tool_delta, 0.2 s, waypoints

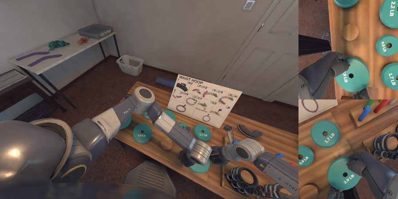R 313 643 114, -69 72 7, 72 70 -2, 19, tips 23 78 101, 22 111 122, 4 111 124, -13 112 120, -28 104 102. L 248 646 112, 69 72 13, 71 -70 7, 18, tips 23 -77 101, 21 -110 122, 4 -110 124, -13 -112 120, -28 -104 102. Base. Camera 736, 0 78 62, 100 0 0

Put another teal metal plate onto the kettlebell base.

R499488497502500500485t500500500i499494502m500495501r499494502l500500500 L500513494498500500486i500505502m500504501r500505502l500500500 B500500500
